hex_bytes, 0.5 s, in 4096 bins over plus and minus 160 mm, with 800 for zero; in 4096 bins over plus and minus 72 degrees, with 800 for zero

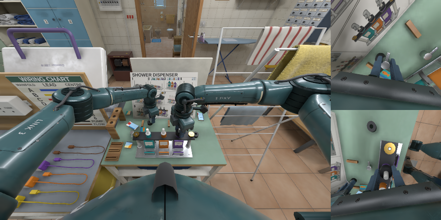R 66 424 300, 0 100 0, 37 0 -93, 32. L -82 519 458, -1 100 -1, 51 0 -86, 23. Base. Head 0 44. Camera 565, 0 69 73, 100 0 0

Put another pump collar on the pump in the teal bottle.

7F97FA7F77FF7F4E6CC9C8CA9A488E7FA8069FBE03800800800800800
